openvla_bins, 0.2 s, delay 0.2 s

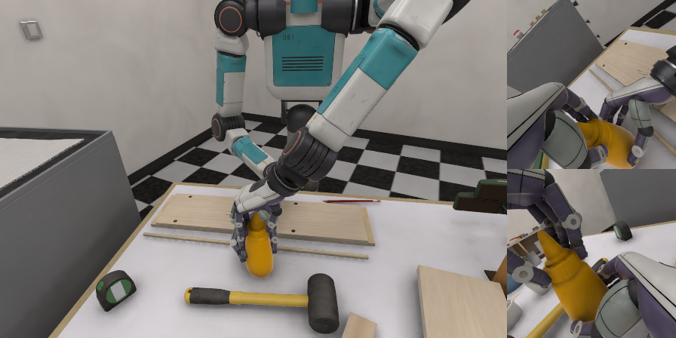R 11 188 660, 23 80 -55, -97 16 -17, 53, tips 16 13 123, 21 81 123, 4 82 123, -13 84 120, -28 78 107. L 8 122 624, 5 86 50, 95 11 -29, 34, tips 15 -23 122, 21 -71 123, 4 -72 123, -13 -66 120, -28 -67 108. Camera 555, -5 -86 -50

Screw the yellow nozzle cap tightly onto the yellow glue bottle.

128 128 128 128 128 128 105 128 128 128 128 128 128 128 128 128 128 128 128 128 128 128 128 128 128 132 196 168 53 128 128 128 128 128 128 128 128 128 128 128 128 128 128 128
